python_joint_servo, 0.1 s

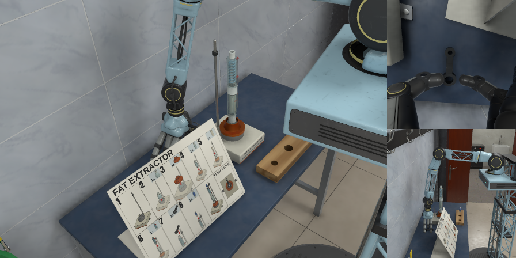R joints 14 81 11 92 139 -11 120, 665 -33 51, 0 7 -100, 2 100 7, 29, tips 0 -27 158, 30 125 157, 0 25 160, -30 124 157. Torso joints 835. Camera -6 755 1033, 46 -61 -65, -83 -55 -7
arm.servo_j([0.246, 1.416, 0.196, 1.598, 2.420, -0.197, 2.089])
arm.gripper.move(0.029)
arm.move_thumb(0.000, -0.027, 0.158)
arm.move_index(0.030, 0.125, 0.157)
arm.move_middle(0.000, 0.025, 0.160)
arm.move_ring(-0.030, 0.124, 0.157)
torso.move(0.835)

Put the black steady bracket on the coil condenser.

arm.servo_j([0.243, 1.453, 0.193, 1.563, 2.416, -0.194, 2.088])
arm.move_thumb(0.000, -0.027, 0.157)
arm.move_index(0.030, 0.125, 0.156)
